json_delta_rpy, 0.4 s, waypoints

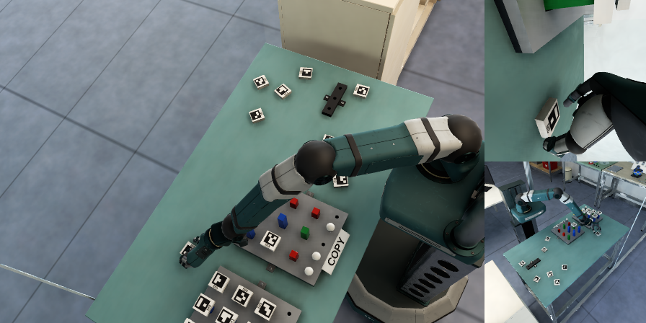R 589 522 30, 70 -1 -72, 1 100 -1, 39, tips 15 9 124, 15 84 125, 7 43 74. Base. Camera 86 622 1322, 36 -31 -88, -82 -55 -15

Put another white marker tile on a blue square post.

{"arm": {"position": {"x": 1.7, "y": 0.4, "z": -15.4}, "rotation": {"roll": 0.5, "pitch": -0.1, "yaw": -0.5}, "grip": 0.30, "thumb": {"thumb_x": -0.1, "thumb_y": 7.3, "thumb_z": 0.0}, "index": {"index_x": 0.0, "index_y": -10.4, "index_z": 0.0}, "middle": {"middle_x": 0.0, "middle_y": 0.8, "middle_z": -0.8}}}
